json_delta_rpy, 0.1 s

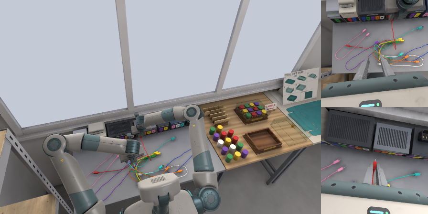R 695 -63 120, 31 -1 -95, -1 -100 0, 12. L 440 56 259, 34 3 -94, 9 -100 0, 40. Base. Camera -217 120 1348, 67 -24 -71, -31 -95 3

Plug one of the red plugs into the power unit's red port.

{"right": {"position": {"x": 8.2, "y": -1.6, "z": -14.7}, "grip": 0.00}}
